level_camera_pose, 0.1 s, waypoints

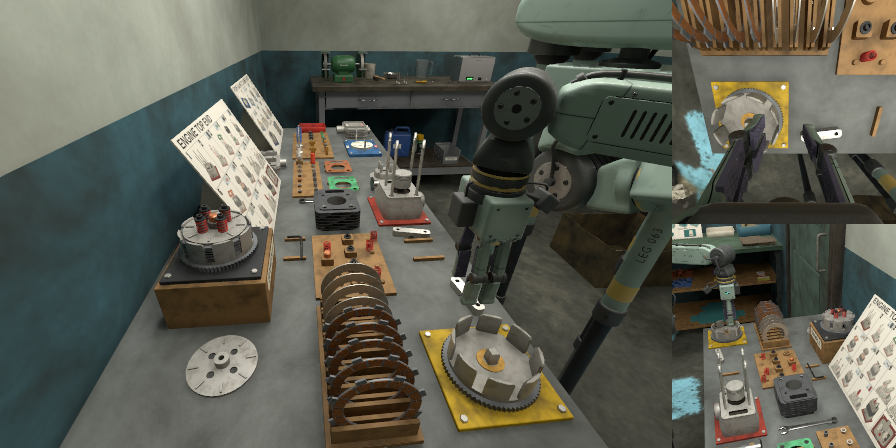R 199 309 365, 0 100 0, -9 0 100, 48. Base. Camera 431, 0 51 86, 100 -1 0
R550577341500600500491500600048 B500500500

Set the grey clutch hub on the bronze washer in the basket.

R541573362500600500489500599048
